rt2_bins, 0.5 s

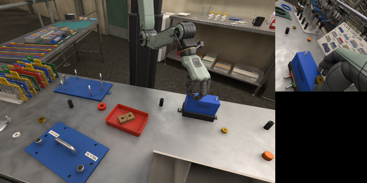R 542 340 132, 2 0 -100, 83 55 2, 36, tips 20 29 149, 31 83 150, 8 84 150, -13 49 80. Camera 1079 192 518, -77 -16 -62, -21 98 2

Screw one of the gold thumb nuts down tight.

0 153 147 128 127 131 128 180 128 129 128 128 128 128 128 128 128 128 128 128
